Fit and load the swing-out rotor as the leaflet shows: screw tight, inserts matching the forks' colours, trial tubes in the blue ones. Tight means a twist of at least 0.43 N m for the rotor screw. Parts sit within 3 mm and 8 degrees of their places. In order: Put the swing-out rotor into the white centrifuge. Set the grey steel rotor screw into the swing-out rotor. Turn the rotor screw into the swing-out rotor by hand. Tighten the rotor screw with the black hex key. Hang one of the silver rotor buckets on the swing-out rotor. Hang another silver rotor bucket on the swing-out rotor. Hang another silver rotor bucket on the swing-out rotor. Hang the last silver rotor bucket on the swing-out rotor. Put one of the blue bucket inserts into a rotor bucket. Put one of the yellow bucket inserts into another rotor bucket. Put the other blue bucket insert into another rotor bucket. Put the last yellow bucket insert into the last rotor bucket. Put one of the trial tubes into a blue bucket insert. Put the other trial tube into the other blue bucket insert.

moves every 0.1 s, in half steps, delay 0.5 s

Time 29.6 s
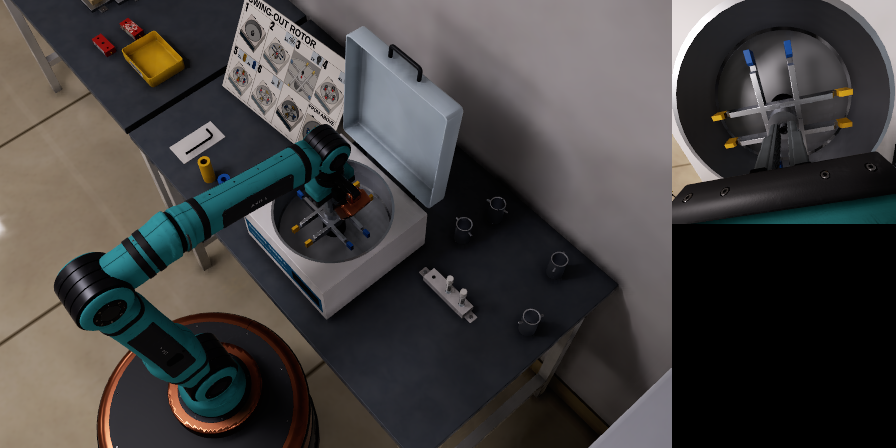C559 R473890491500600501581499559012

R498498501500584500500
R498498501500550500500
R500498500500524500514
R500498500500508500509
hold
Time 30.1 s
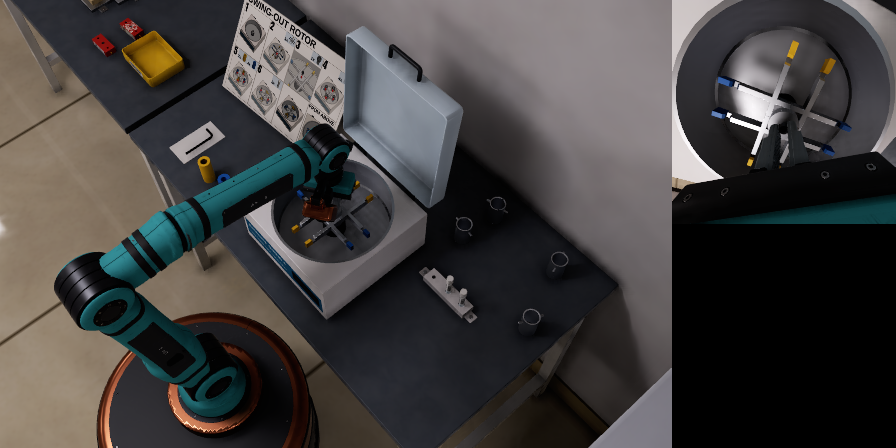C559 R472890491501600500594499466012

hold
hold
hold
R499498498500478500500
R499498498500452500500
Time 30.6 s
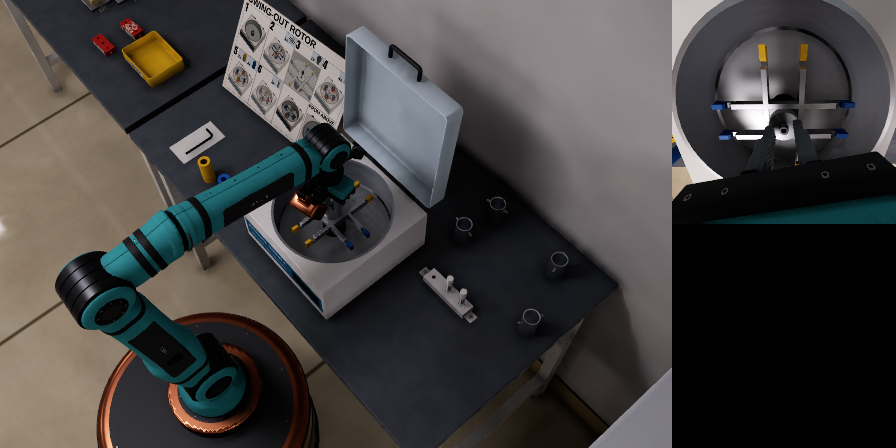C559 R473890491500600499579499439021

R499498498500416500500
R499498498500392500500
R497498499500374500500
R498498499500366500500
R498498500500362500500
R498498500500360500500
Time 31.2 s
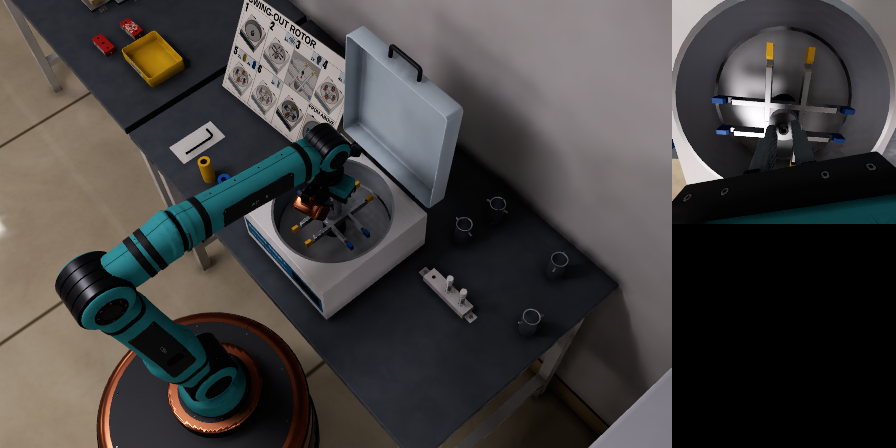C559 R473890491500600499588499452021

R498498499500360500500
R498498499500360500500
R499498499501362501500
R499498498501362502500
R499498498502362499500
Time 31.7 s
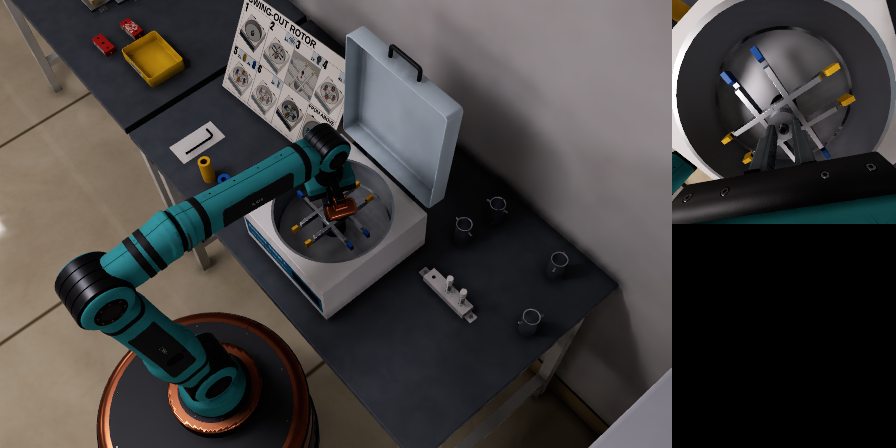C559 R473890491501600500591500541021

R498498499502360500500
R498498498502360500500
R498498498500360500500
R499498497500362500500
R498498499500362500500
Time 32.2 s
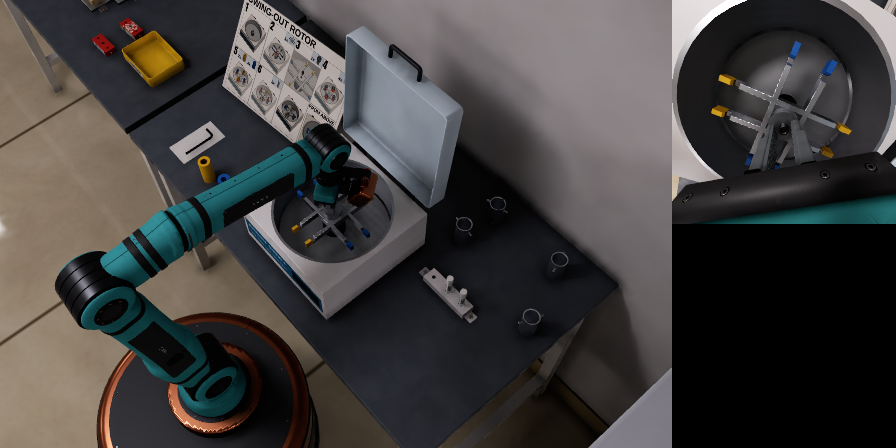C559 R473890491500600500513500599021

R499498499500362500500
R499498498500360500500
R499498498500360500500
R498496498500360500500
R498498500500362500500
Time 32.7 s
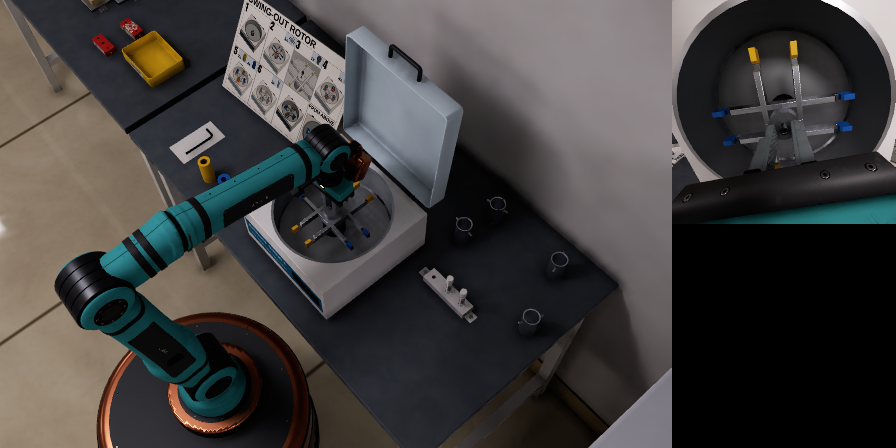C559 R473890491500600500422500563021

R498498500500362500500
R498498499500362500500
R498498499499360502500
R499498499499362501500
R499498498500364500500
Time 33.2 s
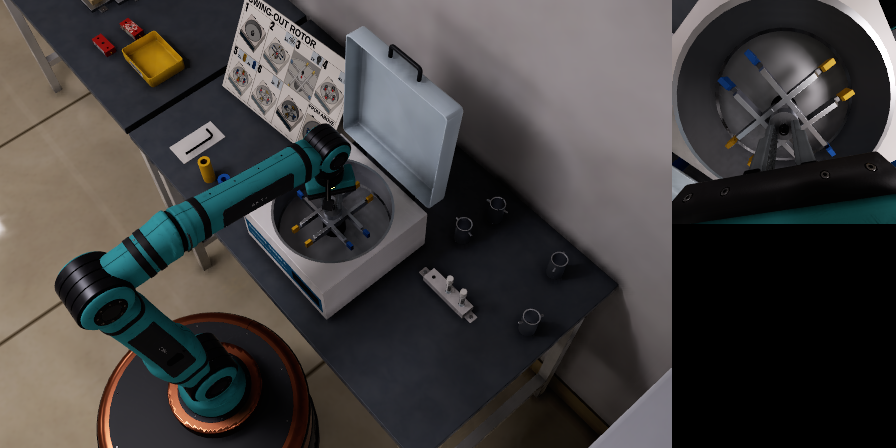C559 R473890491500600500406500467021

R499498498500372500500
R500498498500392500500
R500498500500418500500
R500498500500450500500
R498498499500476500500
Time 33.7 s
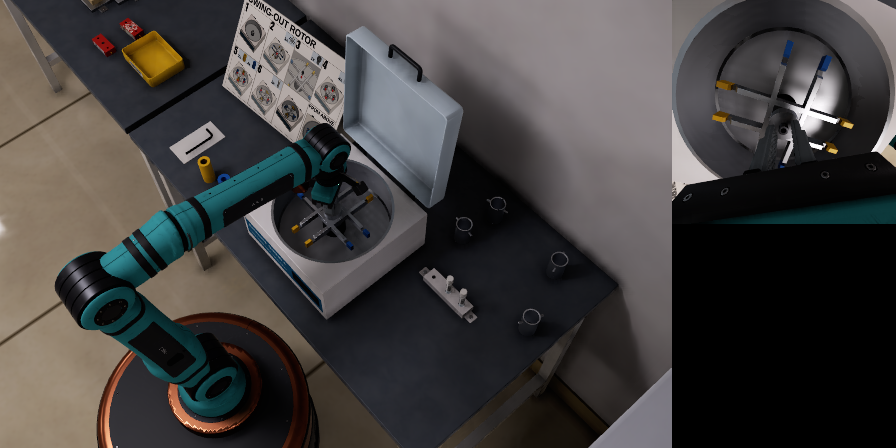C559 R472890491500600500478500403021

hold
hold
hold
R498498499500500500479
hold
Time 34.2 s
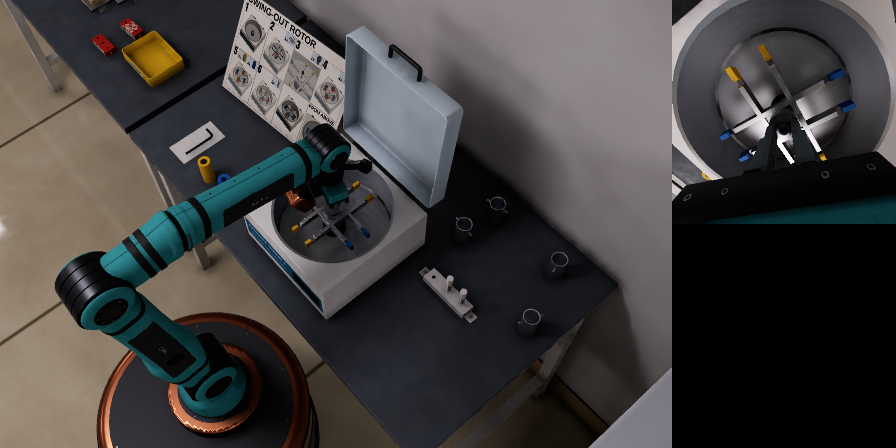C559 R473890491500600500542500409021

hold
hold
hold
hold
R499498497500522500500
R499498497500548500500
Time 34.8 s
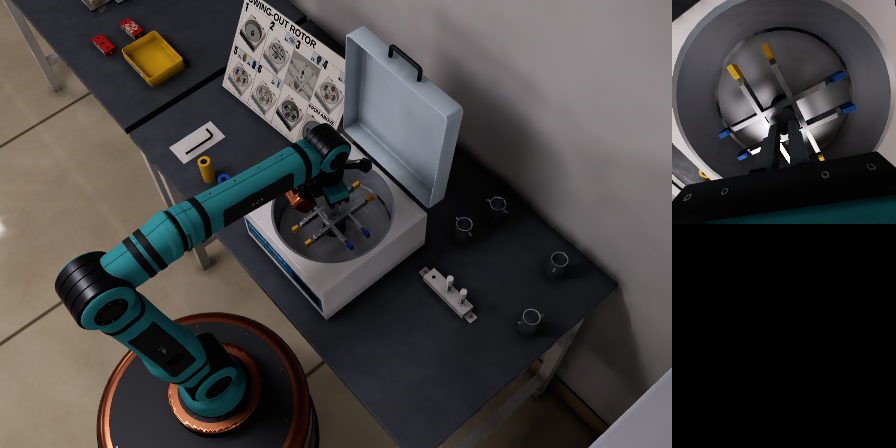C559 R473890491500600500543500410012

R499498497500584500500
R499498497500610500500
R498498498500628500500
R498498498500636500500
R498498498500638500500
R497498499500638500500
R499498498500638500500
